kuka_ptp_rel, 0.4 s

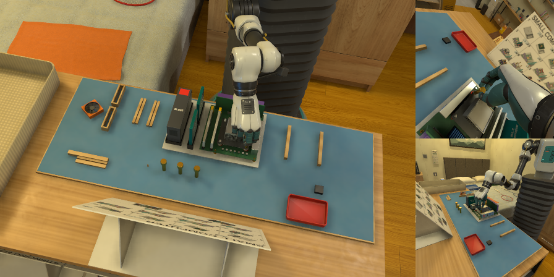R joints 21 2 92 1 -77 3, 554 -243 99, 0 1 -100, 100 -4 0, 9, tips 14 35 124, 24 59 125, 6 59 125, -10 41 58, -21 40 53. Torso joints 454. Base. Camera 1211 -505 1113, -54 12 -83, 15 99 5

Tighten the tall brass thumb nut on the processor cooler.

PTP_REL {A1 3.07, A2 -7.89, A3 -9.51, A4 -28.07, A5 -2.85, A6 35.15}
GRIP(0.0)
SET_ring({ring_x -0.8, ring_y 1.0, ring_z -1.4})
